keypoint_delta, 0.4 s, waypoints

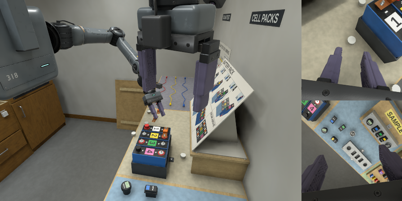R 34 110 249, 3 100 5, 73 2 -69, 94. L 37 462 736, 35 74 -57, -85 0 -52, 36. Base. Camera 563, -1 45 89, 100 2 0

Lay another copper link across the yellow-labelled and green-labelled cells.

R500500500500500500500500500 L452553569591479527554477564 B500500500
